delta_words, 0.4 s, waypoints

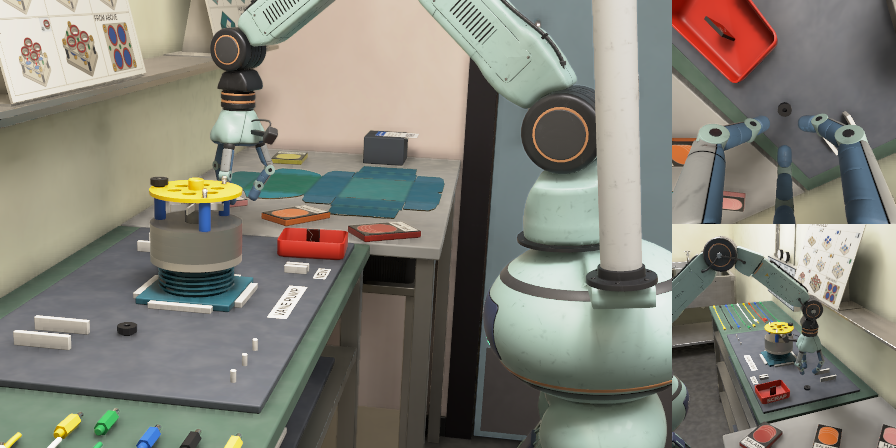R -162 359 1628, 0 100 0, -97 0 -23, 38, tips 0 -27 146, 23 13 147, -23 14 147. Base. Camera 465, 1 24 97, 100 -3 0

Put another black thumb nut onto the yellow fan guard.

R left 1 down 78 ccw 5t500500500i500500500m500501500 B500500500
